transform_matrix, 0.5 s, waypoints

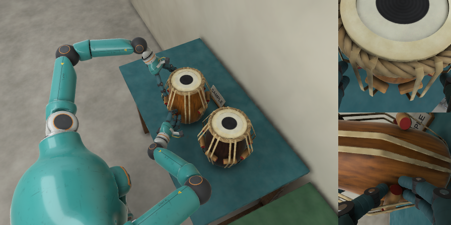R 519 227 893, 77 61 -18, 3 -31 -95, 17, tips 0 -18 146, 12 13 146, -12 19 148. L 562 356 980, 37 -40 -84, -74 -67 0, 126, tips 0 75 145, 12 -74 147, -12 -74 146. Base. Camera 204 -412 1919, 23 53 -81, 87 -49 -7
right matrix: 0.637 0.034 0.770 0.519 -0.724 -0.315 0.614 0.227 0.263 -0.948 -0.176 0.893; gripper: 0.017; thumb: 0.000 -0.018 0.146; index: 0.012 0.013 0.146; middle: -0.012 0.019 0.148
left matrix: 0.558 -0.745 0.366 0.562 -0.626 -0.667 -0.404 0.356 0.545 -0.004 -0.839 0.980; gripper: 0.126; thumb: 0.000 0.075 0.145; index: 0.012 -0.074 0.147; middle: -0.012 -0.074 0.146
base: 0.000 0.000 0.000

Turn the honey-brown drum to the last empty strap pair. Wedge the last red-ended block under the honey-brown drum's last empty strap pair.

right matrix: 0.686 0.095 0.721 0.472 -0.659 -0.338 0.672 0.184 0.308 -0.936 -0.169 0.903; gripper: 0.044; thumb: 0.000 -0.031 0.145; index: 0.012 0.030 0.147; middle: -0.012 0.031 0.147
left matrix: 0.647 -0.628 0.432 0.523 -0.524 -0.778 -0.345 0.367 0.553 -0.003 -0.833 1.030; thumb: 0.000 0.075 0.146; index: 0.012 -0.074 0.146
